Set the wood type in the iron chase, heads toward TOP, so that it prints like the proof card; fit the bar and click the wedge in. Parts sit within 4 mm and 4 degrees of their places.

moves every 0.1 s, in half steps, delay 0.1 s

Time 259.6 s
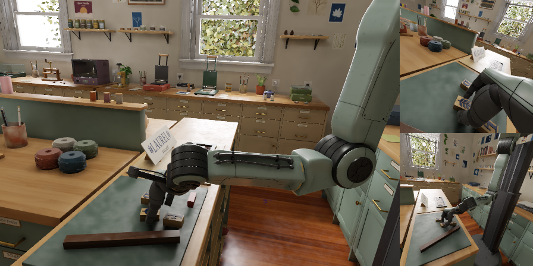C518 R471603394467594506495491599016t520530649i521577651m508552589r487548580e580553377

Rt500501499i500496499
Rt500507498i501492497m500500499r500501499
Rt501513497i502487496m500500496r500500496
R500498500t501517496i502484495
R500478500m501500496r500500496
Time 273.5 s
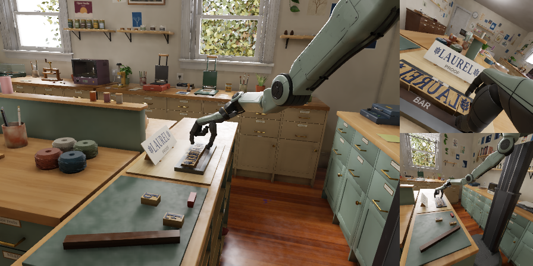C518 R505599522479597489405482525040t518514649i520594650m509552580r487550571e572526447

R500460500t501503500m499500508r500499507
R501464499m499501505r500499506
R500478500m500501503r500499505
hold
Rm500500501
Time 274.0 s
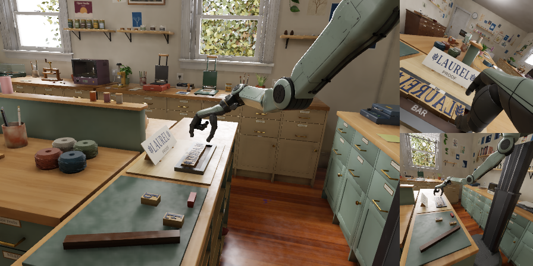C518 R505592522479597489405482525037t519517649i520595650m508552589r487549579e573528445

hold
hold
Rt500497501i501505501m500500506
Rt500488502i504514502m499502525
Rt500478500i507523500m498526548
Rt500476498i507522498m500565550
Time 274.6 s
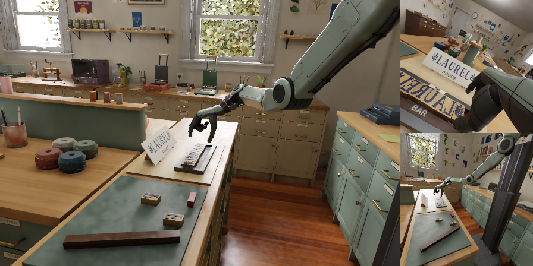C518 R505592522479597489405482525060t519504650i524610652m507557620r487549580e573528445

Rt500483497i507514497m501561530
Ri504507498m502541508
Rm501518500
hold
hold
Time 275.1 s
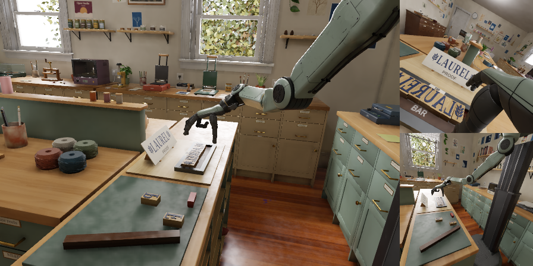C518 R505592522479597489405482525115t519487647i530625649m508625650r487549580e572528445

hold
R493498478503506500500t500507501i500494501m500498500
R487496454503510500500t500511501i500491501m500494500
R485496436503512500500t500512501i500489501m500491500
R482494430504514501500t500511500i500490500m500490500
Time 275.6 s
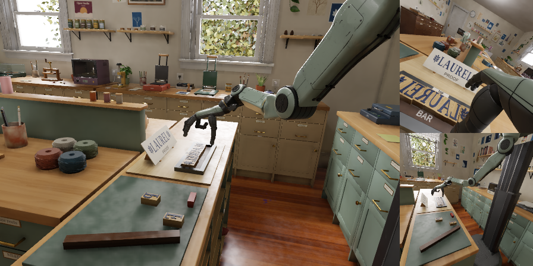C518 R502591514478597492407481530100t519498649i530616650m508620650r487549580e574537433

R480496426504516501500t500510500i500490500m500490500
R478496419504520501500t500510500i500490500m500489500
R478494411504522501500t500510500i500490500m500489500
R476494401506522503500t500511500i500490500m500489500
R473494395506522503500t500511500i500490500m500490500
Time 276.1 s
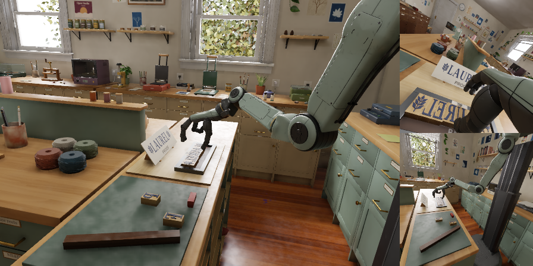C518 R496589492476597502414478547067t519515649i530599650m508602650r487549580e579550406

R471496391503522503500t500510500i500489500m500490500
R471496394503522503500t500509500i500489500m500490500
R472496397503524503500t500507500i500495500m500489500
R472496397503524503500t500502500i500496500m501495500
R473498398501522501500t500502500m501495500
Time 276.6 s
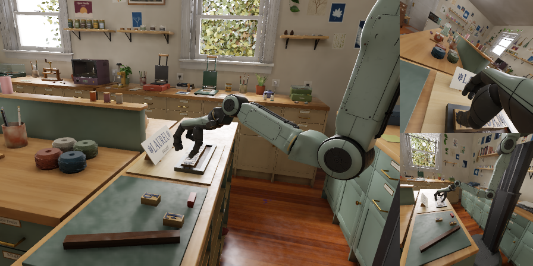C518 R489588463476596511427475564040t519527649i530586650m508586650r487549580e589554383

R473500404501520501500i500497500m500499500
R474500409501518501500t501500500i500499500m500499500
R475500414500518500500t500501500i500499500m500499500
R477500415500520500500
R477500415500520500500
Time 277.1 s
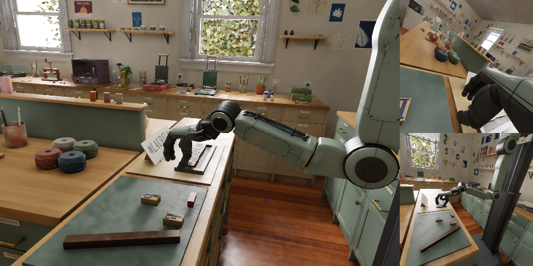C518 R482587438478596517441473576036t519528649i530583650m508584650r487549580e596554379

R475500414499518499500
R474502412499520499500i500501500
R472504411497520497500
R472506405496520496500
R469506400496522496500
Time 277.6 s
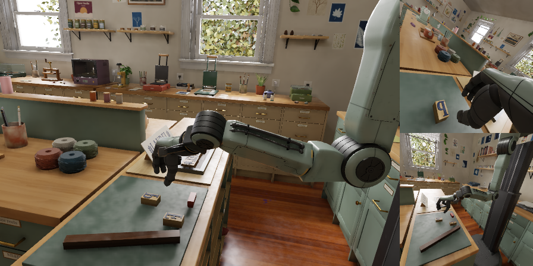C518 R475588413483596521456474586036t519528649i530584650m508584650r487549580e587554379

R469506397497524495500
R469506397495524493500
R469508397495524493500
R469508397498524493500
R469508400498522493500
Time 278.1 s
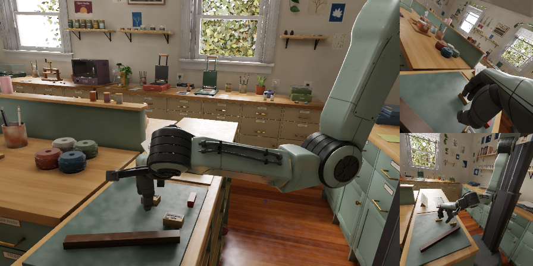C518 R467589385491597523476475594036t519529649i530584650m508584650r487549580e565550370

R471508404497522495500
R476510425497518495500
R485514457498510496500
R493516483497504497500
R500512497
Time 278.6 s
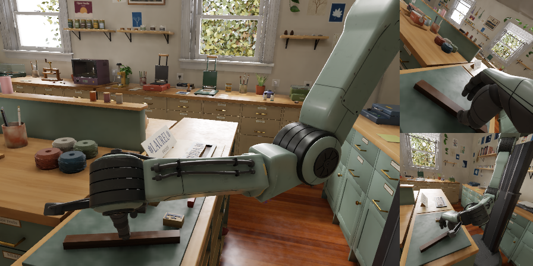C518 R462593368498597523488476596036t519529649i530584650m508584650r487549580e550543360

hold
hold
hold
hold
hold
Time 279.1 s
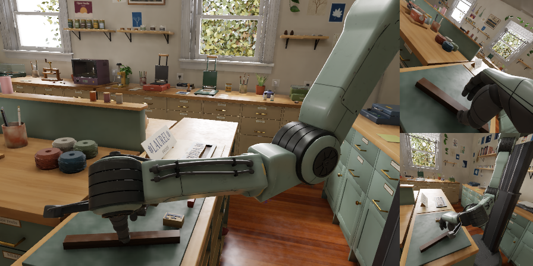C518 R463594368498597522488477597036t519529649i530584650m508584650r487549580e551543361

hold
R491512508
R482526514
R485532511500502500500
R492532503
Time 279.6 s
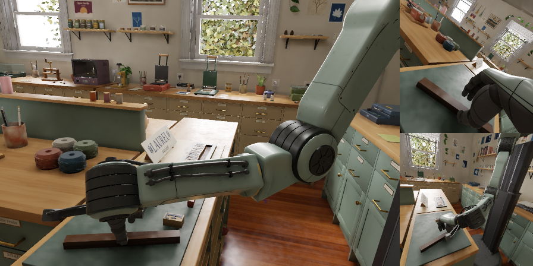C518 R460598370498597522489477597036t519529649i530584650m508584650r487549580e548542361

R497528500
R500520500
R501510501
R501506501
hold
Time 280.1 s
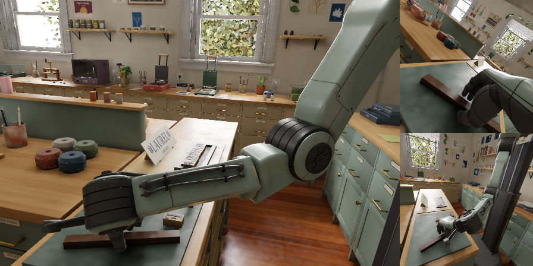C518 R460602370497597522489478597035t519529648i530584650m508584650r487549580e547541360

Rt500499500
Rt501501500i500498500m500498500
Rt501504500i500495500m500495500
Ri500495500m500495500
Ri500495500m500495500
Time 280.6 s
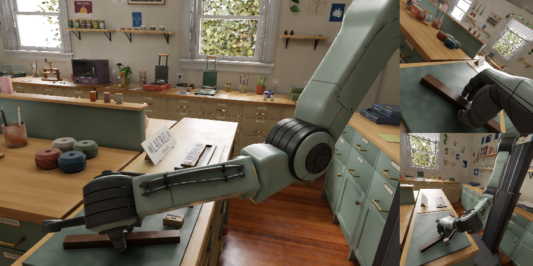C518 R460602370498598522489478597028t519532648i530580650m508579650r487549580e547541360

Rt500503500i500495500m500495500
Ri500495500m500495500
Rt500500501i500494500m500498500
Rt500501500i500499500
Rt500506499i500498499m500498499r500500498
Rt501510498i499496498m499496498r500500496
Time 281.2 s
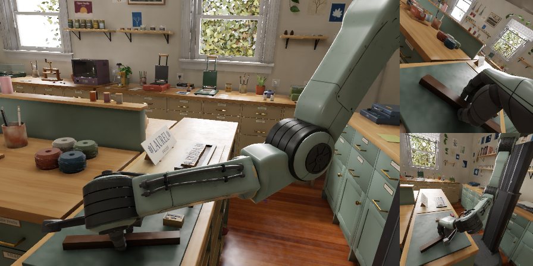C518 R459602370497598522489478597023t520533649i531575651m508575650r487549580e547541360

R501500501
R501480501t501511497i499494498m500494498r500500496
R503458505501498501500r500500497
R511452526501492501500r500500497
R521456551500486500500i500495499r500501497
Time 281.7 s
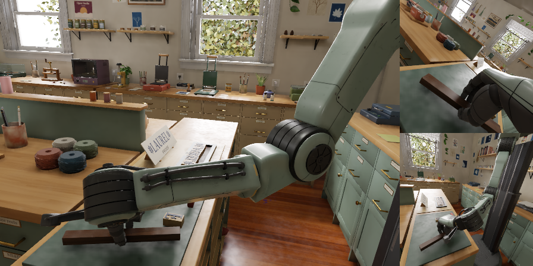C518 R460597371497597522487477597021t520534648i530574650m509574650r487549574e551544362

R531466573500480503500
R538478590502476504500r500501497
R542484597503474503500
R541486598503472503500r500501497
R541486598503472503500
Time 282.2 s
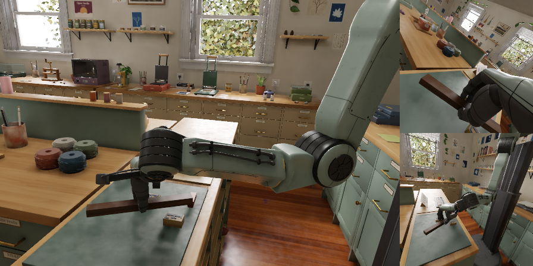C518 R469589393491597521468477592021t520534648i531574650m509574650r487550569e574552375

R541486598504474504500
R541486595504474504500
R541488595504474504500
R538490590504476504500
R536492583504478504500
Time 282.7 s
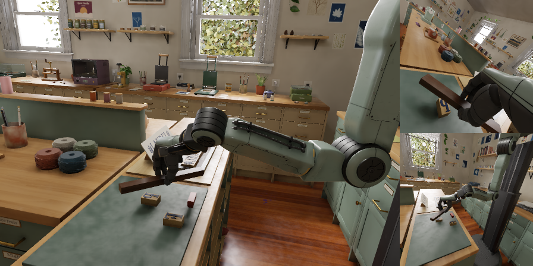C518 R480585420483596520446474580021t520534648i531574650m509574650r487551568e595554379

R531492579504478501500
R531494576504478501500
R533496577504480501500
R533496577504482501500
R530496578503480500500
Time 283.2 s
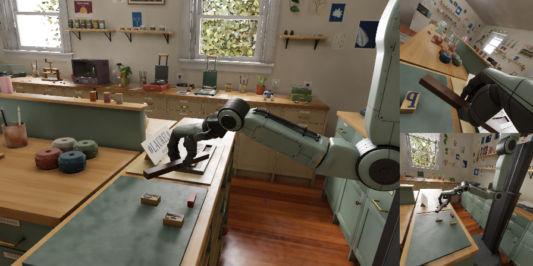C518 R489583441478596518431471566021t520534648i531574650m509574650r487551568e601554375

R530498578503480500500
R531500579503480500500
R534504582503478497500
R535506587503478497500
R535510593501476496500
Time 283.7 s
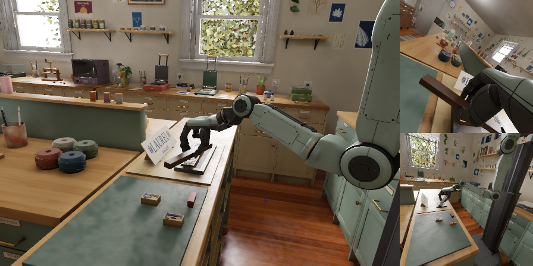C518 R497584463475596515419471550021t520534648i531574650m509574650r487551568e592554380

R537514597498474493500
R538516598498472493500
R538516596498474493500
R536518591498476493500
R527518569498482496500
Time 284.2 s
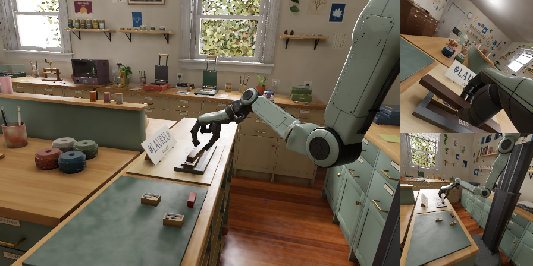C518 R508588489477597508408476529021t520534648i531574650m509574650r487551568e583550405

R515520535500490497500
R505518510
R500512500
R499504499
hold
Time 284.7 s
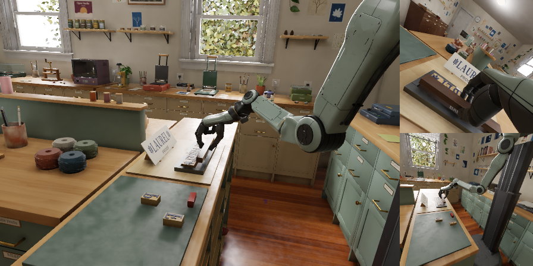C518 R510593496478597506405477523021t520534648i531574650m509574650r487551568e582549411

hold
hold
R500500500500498500500
hold
hold
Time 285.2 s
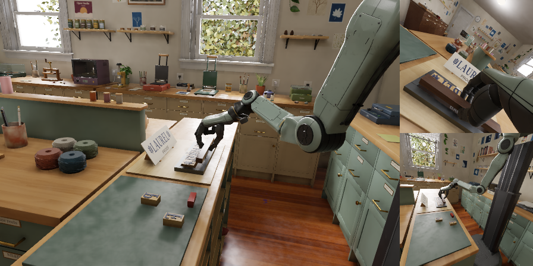C518 R510593496478597505405477522021t520534648i531574650m509574650r487551568e582549411

hold
R500510497500504497500
R498520496501506496500
R497518497503504497500
R494510500
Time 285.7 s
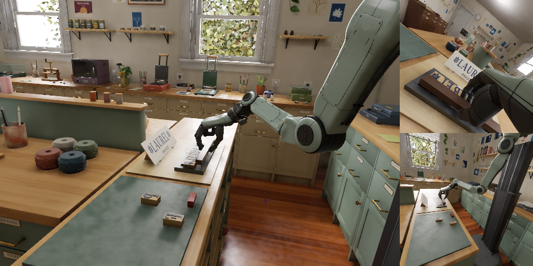C518 R510596496480598506405479524021t520534648i531574650m509574650r487551568e582549409

R494506500
R494504500503500500500
R496504499506500500500
R497506495508500500500
R498506493
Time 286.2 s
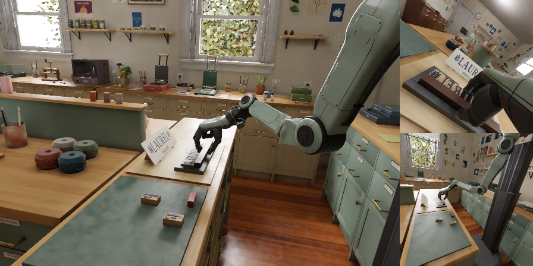C518 R509597496480598510405479524021t520534648i531574650m509574650r487551568e582549408

R501504493501500499500
R500504494t502511498m499496499r500501500
hold
hold
R501506496t501509498i499496499m500497499
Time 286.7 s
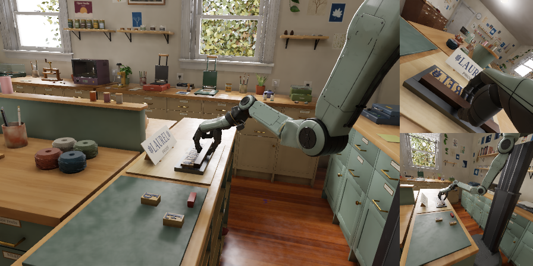C518 R509597496481597512405478524021t520534649i531574650m508575650r487552568e582550407

Rt500503499i500499499m500499499
R500506497t500499500i501500500m500501500
Ri500501500
Rt500499500m500501500
Ri500502500m500501500
R499502499t500497500i500504500m500503500
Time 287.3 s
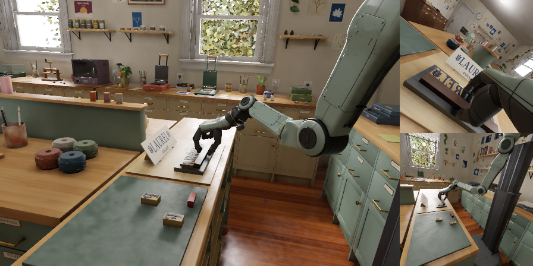C518 R509598496481597512405478524024t519532649i530575650m508576650r487552568e582550407

R497496500t500495500i501509501m500507500r500498503
R499482501t500496500i501510501r500499506
R500468500t500499500r500499506
R500460500t500501500i500501500r500499507
R500464500i500498500r500499506
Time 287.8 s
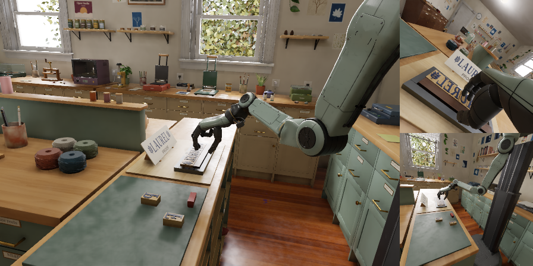C518 R509593495481598511405479524037t519528649i531585650m508583650r487550574e582550407

R500478500r500499504
Rr500499502
R500500500
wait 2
Rt500496501i499506501m500496497
Rt500483502i496520502m498480483
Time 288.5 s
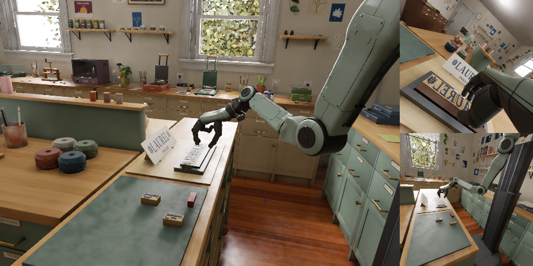C518 R509589496481598511405479524036t519528649i531584650m508583650r487548579e582549408

Rt500469501i492532500m499472463
Rt500466498i493529498m500477454
Rt500476496i493520496m501493465
Rm501498483
R499500499m501499493
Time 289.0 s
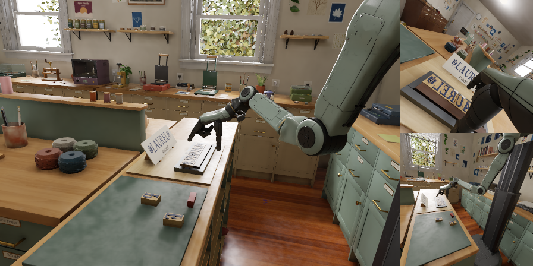C518 R509589496481598511405479524080t519489648i521623649m507553596r487548579e582549408

Rm500499495
R500500497500498500500t500506501i499499500
R499498486503492500500t500510501i499495501
R497498470506484500500t500511501i500492501
R496496453506474500500t500510500i500491501
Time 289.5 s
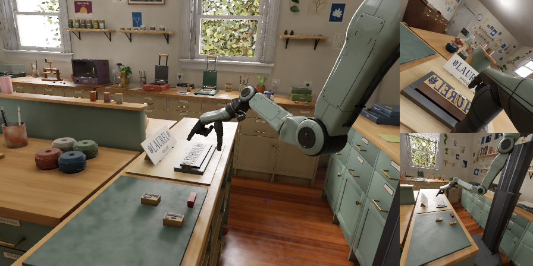C518 R508589493481597512404479519072t519495649i519620649m507552590r487548579e582550406

R494496441508468500500t500510500i500491500
R492496437510466498500t500510500i500491500
R492496437510464498500t500505500i500490500
R494496435508464500500t500504500i500495500
R494498435507464498500t500501500i500499500
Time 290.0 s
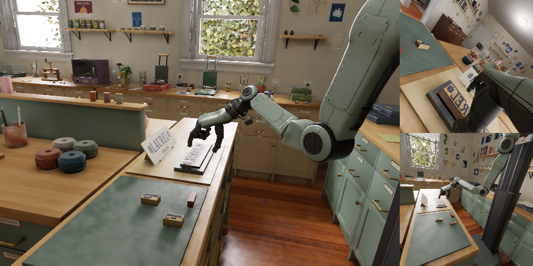C518 R506588477478596515403480487051t519508649i519604650m507552590r487548579e584552400

R494498435508464497500t500506500i500496500m500500498r500500499
R494498435510464498500t500501500i500498500m500500499r500500501
R491498435510464498500t500502500i500497500r500501500
R492498437508464497500t500498500i500501500r500500501
R494500435508464497500
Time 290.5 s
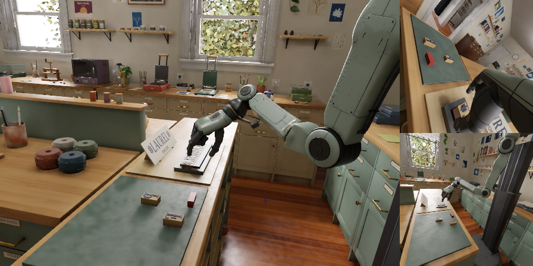C518 R504587459475595516413485454046t519512649i519601650m507552589r487549580e584553395

R494498435508464497500i500501500
R492500437508464497500
R492502437508464497500
R494502435508464497500
R494502435508464497500
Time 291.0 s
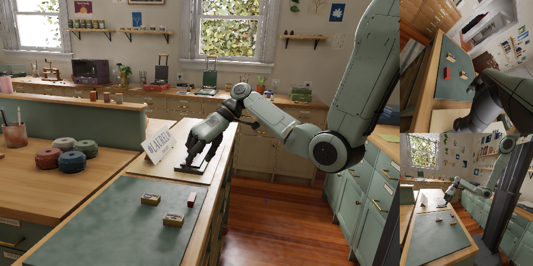C518 R502587442473595516433493426048t520510649i519602650m507552589r487548580e584553391

R492506437505464497500
R492506437505464497500
R492508437505464497500
R494508435505464497500
R494510438505466497500
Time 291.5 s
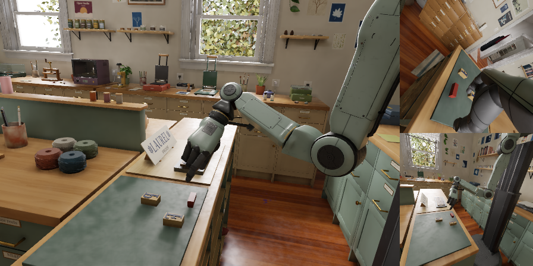C518 R500589424470595513462501407048t520510649i519602650m507552589r487548580e584553388

R494510444505468497500
R495514461503478497500
R498518482501490499500
R500514494500496500500
R501508499
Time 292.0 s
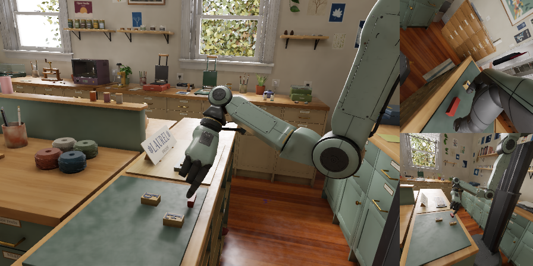C518 R499593413470595511482506402048t520510649i519602650m507552589r487548580e583553387

hold
hold
hold
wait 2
R497514503t500504500i500497500
R495528503t500505500i500495500
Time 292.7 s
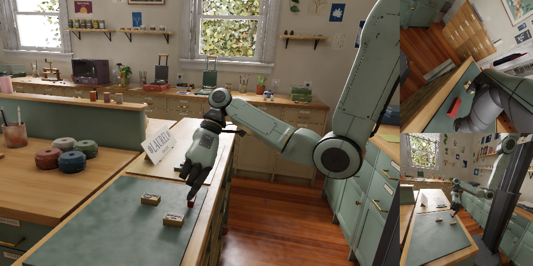C518 R499593413470595511482505402048t520510649i519602650m507552589r487548580e584553387

R495532503t500505500i500495500
R497530503t500504500i500495500
R501524501t500504500i500495500
R500518500t500504500i500495500
R500510500t500504500i500495500
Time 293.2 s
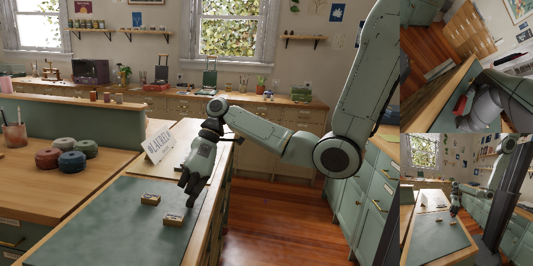C518 R498601414470595510482505402036t520518649i519594650m507552589r487548580e584553387

Rt500504500i500495500
R500500500t500504500i500495500
R500500500t500504500i500495500
Rt500499500i500499500
R500496500t501505499i501494499r500500499
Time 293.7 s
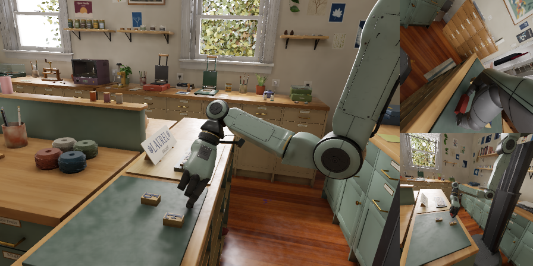C518 R498602414470595511482505402030t519522649i520589650m508552589r487548580e584553387

R500478500t501511498i501489498m501500497r500500496
R500458506499502501500t501516497i502485497m501500496
R502452534497514500500t501514498m500500496r500500496
R503456562497526500500t501515498i502484497m500500496r500500497
R504468579497532500500m500500496r500500497
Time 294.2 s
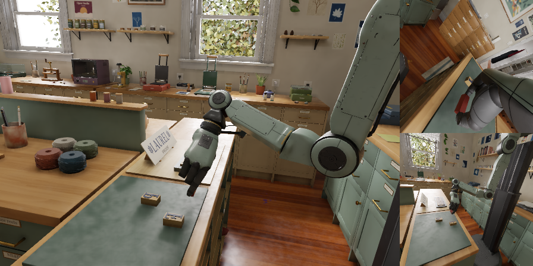C518 R499592421471595512472504404027t520524648i520587650m508552584r487548575e582553389

R505478585497534500500m500500496r500500497
R505482585499536501500m500500496r500501497
R505484588499536501500m500500496r500501497
R505488588497536500500
R503492586497536500500m500501498r500501497
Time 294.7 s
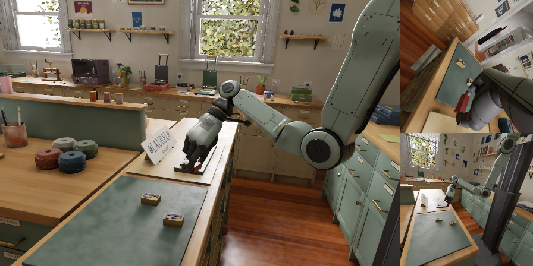C518 R500588445475595518442500418027t520523649i520587650m508552577r487549570e580552397

R503496586499536499500
R503498586497538497500
R503498586497538497500m500501499r500502499
R505498585500536497500
R503500583500536497500
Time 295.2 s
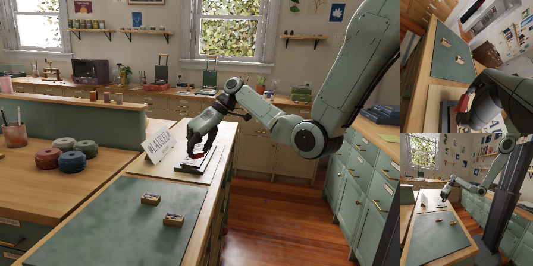C518 R502587469484596522418499443028t520523649i520587650m508554576r487552567e577549406

R502502585500536497500
R503504586501536496500
R503504586503536497500
R502504585503536497500
R503504583503536497500
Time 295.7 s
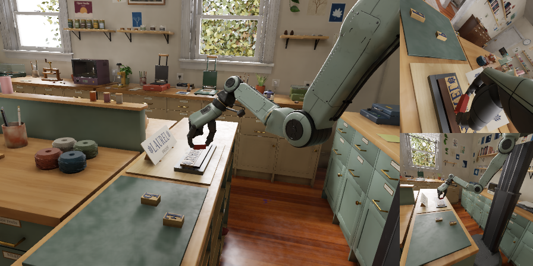C518 R503588493495597525403502474028t520523649i520587650m508554576r487552567e574545416

R502504585505536497500
R502504585505536497500
R502504585505536497500
R500504584507536498500
R502506579508534500500
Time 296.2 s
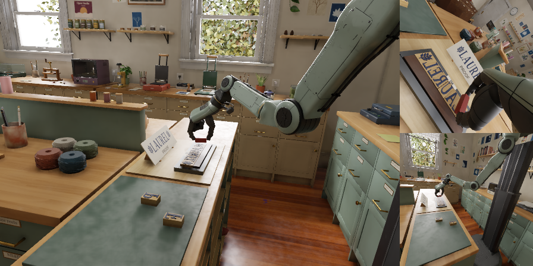C518 R505589517507596527400505509028t520523649i520587650m508554576r487552567e570540427

R502508569508530500500
R500514545507520498500
R497518519504508498500
R497516503
R499508499
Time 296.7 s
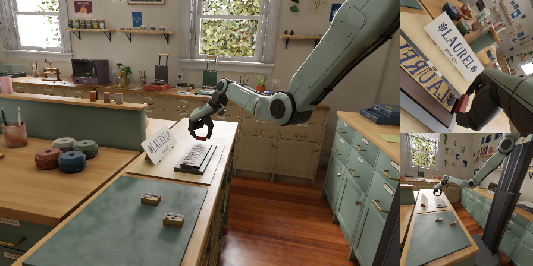C518 R506593527512595529403505524028t520523649i520587650m508554576r487552567e567536431

hold
R500502497
hold
hold
hold
R499512501
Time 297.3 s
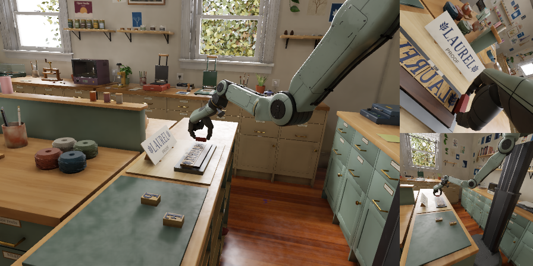C518 R505593527512595529403505524028t520523649i520587650m508554576r487552567e567537431

R500522503500502500500
R503520500
R503514497
R503510497
R501506499
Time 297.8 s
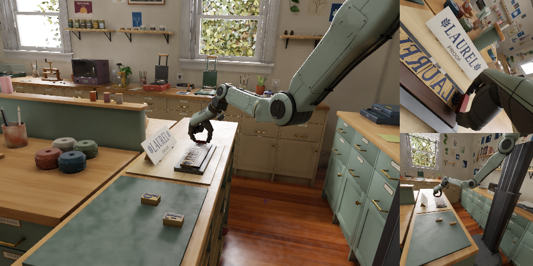C518 R506598527512595529403505525028t520523649i520587650m508554576r487552567e568537431

R500506500
R500508500
hold
R501508501500500500500
hold
